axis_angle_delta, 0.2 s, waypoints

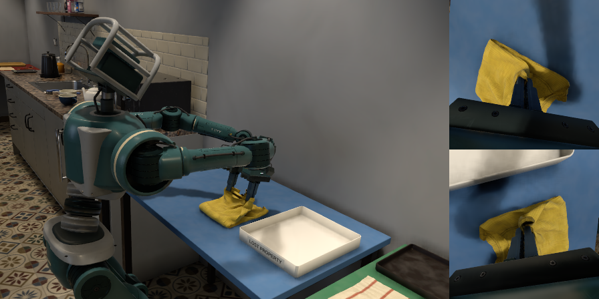R 516 -130 880, -25 0 -97, -97 2 25, 4. L 511 -16 879, -26 1 -97, 95 21 -25, 4. Base. Camera -407 -1133 1507, 59 75 -31, 79 -60 5

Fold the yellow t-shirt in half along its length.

right position: 0.1 0.0 0.0; gripper: 0.3
left position: 0.0 0.0 0.0; rotation: 0.16 0.19 0.97 0.1; gripper: 0.2
base: 0.0 0.0 0.0
